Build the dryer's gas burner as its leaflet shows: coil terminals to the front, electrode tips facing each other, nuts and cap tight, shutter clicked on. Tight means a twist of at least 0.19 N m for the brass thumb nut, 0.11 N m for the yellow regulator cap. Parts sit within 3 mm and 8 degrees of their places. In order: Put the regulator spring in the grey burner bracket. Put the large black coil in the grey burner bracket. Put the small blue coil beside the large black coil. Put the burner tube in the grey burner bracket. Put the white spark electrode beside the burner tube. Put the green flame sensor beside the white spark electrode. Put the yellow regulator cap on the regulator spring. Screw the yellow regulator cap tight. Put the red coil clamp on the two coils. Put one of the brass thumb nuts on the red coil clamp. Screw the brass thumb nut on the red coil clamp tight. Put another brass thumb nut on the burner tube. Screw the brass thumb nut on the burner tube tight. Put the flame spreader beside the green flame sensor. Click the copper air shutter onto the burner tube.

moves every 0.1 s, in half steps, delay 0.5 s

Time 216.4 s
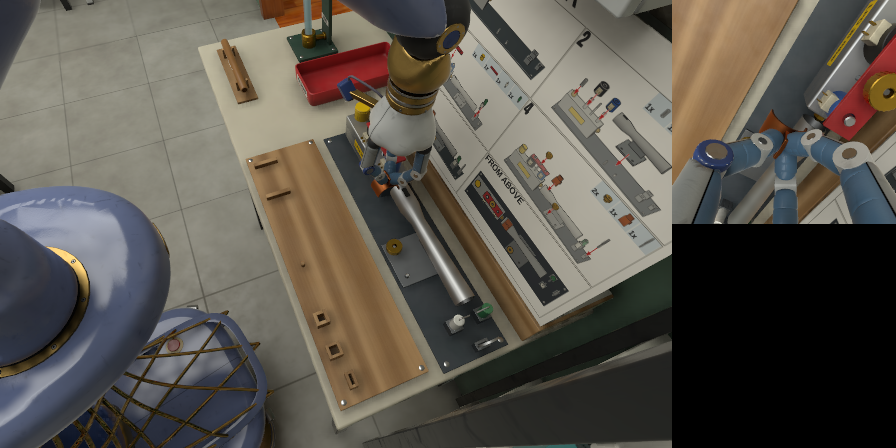C560 R527621343496600499592504539001t500491646i506505645m494505645e466519314

hold
hold
R498502501i489486490m510487491
R499506503
R498508504
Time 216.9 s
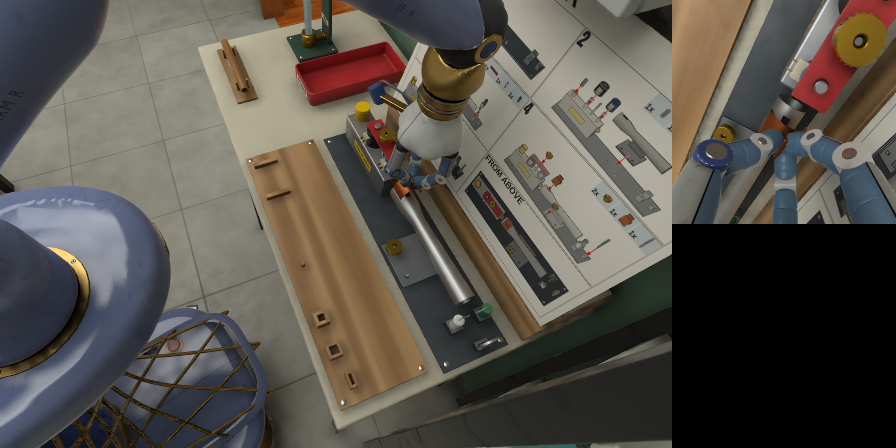C560 R532626344496600499593504537001t500491647i506505645m494505645e470524315

R498508501498500501500
R498508501t500518489i490486490
R500508500
R500508500i490486491m509486492
R500506500
R500506500
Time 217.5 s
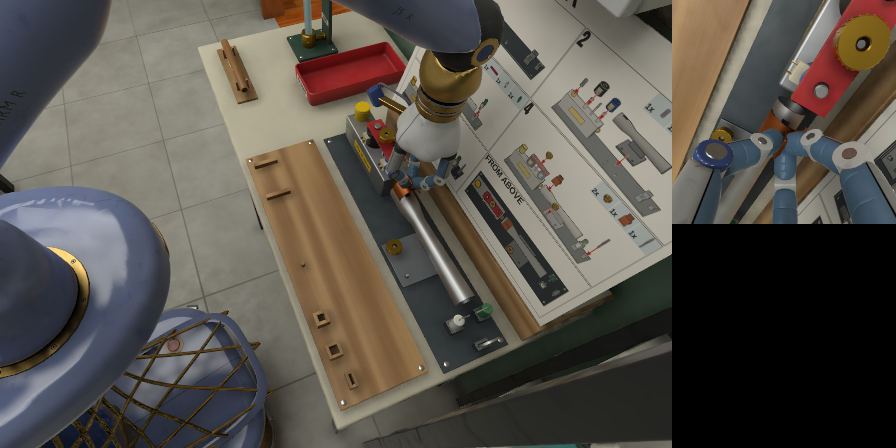C560 R532627344496600499593504537001t500491647i506505645m494505645e470524316

R500508500t500517490i484490488m515490488
R499510498
R500512500
R500512500
R500510500t500516491m515490489
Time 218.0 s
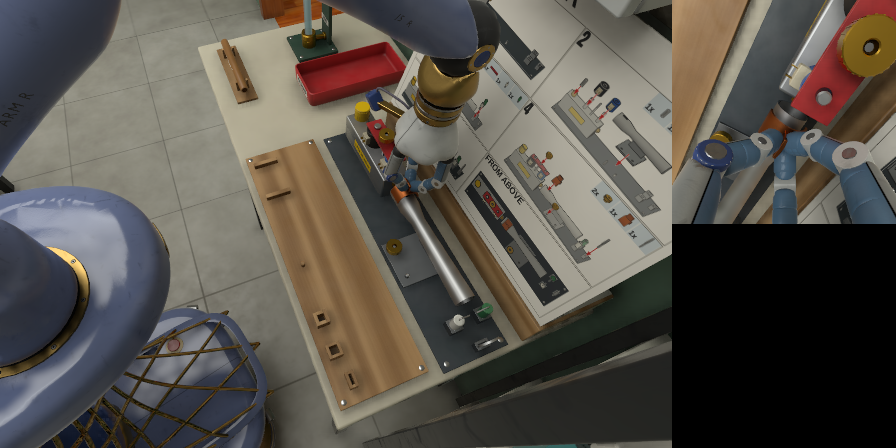C560 R532629344496600498593505537001t500490647i506505645m494505645e471525316

R500514500
R500518500
R500520500
hold
hold
